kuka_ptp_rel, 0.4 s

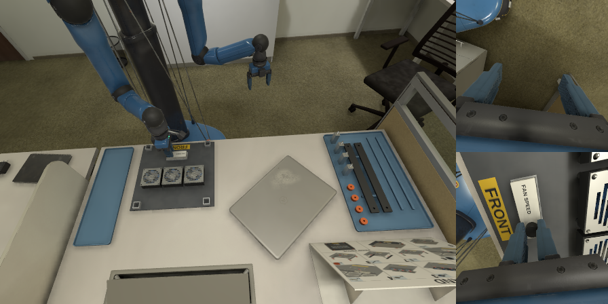R joints -4 -7 117 0 -109 130, 386 -193 797, 1 0 -100, 81 -58 1, 19. L joints 34 -7 122 0 -113 -57, 333 384 823, 2 1 -100, 39 92 2, 90. Torso joints 647. Base. Camera 1011 -295 1598, -47 31 -83, 61 79 -6

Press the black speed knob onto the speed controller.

R: PTP_REL {A1 -0.01, A2 -0.20, A3 -0.76, A4 -0.01, A5 0.98, A6 0.00}
R: GRIP(0.0)
L: PTP_REL {A1 0.05, A2 -0.04, A3 0.04, A4 0.02, A5 0.02, A6 -0.04}
